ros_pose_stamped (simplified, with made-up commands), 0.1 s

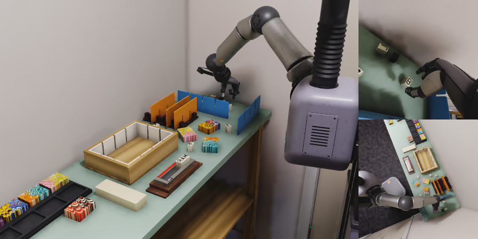R 388 -534 54, 0 0 -100, -54 -84 0, 28, tips 13 11 104, 13 66 105, 5 37 62, -9 34 55. Base. Camera 86 1042 734, 28 -85 -44, -95 -31 -1
pose: {position: {x: 0.3883, y: -0.5337, z: 0.0536}, orientation: {x: 0.960, y: -0.281, z: 0.000, w: 0.001}}
gripper: {position: 0.0277}
thumb: {thumb_x: 0.0126, thumb_y: 0.0112, thumb_z: 0.1043}
index: {index_x: 0.0125, index_y: 0.0662, index_z: 0.1052}
middle: {middle_x: 0.0048, middle_y: 0.0370, middle_z: 0.0622}
ring: {ring_x: -0.0087, ring_y: 0.0338, ring_z: 0.0554}
base: {forward: 0.0000, left: 0.0000, turn_left: 0.000}

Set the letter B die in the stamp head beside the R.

pose: {position: {x: 0.3878, y: -0.5326, z: 0.0359}, orientation: {x: 0.959, y: -0.283, z: 0.000, w: 0.001}}
gripper: {position: 0.0218}
thumb: {thumb_x: 0.0126, thumb_y: 0.0156, thumb_z: 0.1043}
index: {index_x: 0.0126, index_y: 0.0614, index_z: 0.1052}
middle: {middle_x: 0.0047, middle_y: 0.0370, middle_z: 0.0621}
ring: {ring_x: -0.0087, ring_y: 0.0338, ring_z: 0.0555}
